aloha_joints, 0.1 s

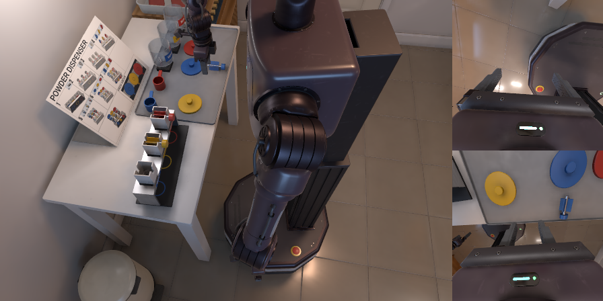R joints 87 96 -116 125 -65 -15 -54, 276 -383 896, 0 1 -100, -19 -98 -1, 45. L joints 16 25 -121 43 -2 -14 118, 116 273 472, 0 0 -100, 0 -100 0, 110. Torso joints 806. Base. Camera 168 521 1807, 4 -50 -87, -100 2 -6
[0.285, 0.435, -2.115, 0.754, -0.032, -0.239, 2.067, 1.00, 1.514, 1.680, -2.022, 2.178, -1.136, -0.262, -0.949, 0.41, 0.806, 0.000, 0.000, 0.000]

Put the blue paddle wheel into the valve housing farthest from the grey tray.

[0.286, 0.436, -2.115, 0.755, -0.033, -0.240, 2.067, 1.00, 1.524, 1.784, -2.110, 2.090, -1.044, -0.258, -1.144, 0.41, 0.805, 0.000, 0.000, 0.000]
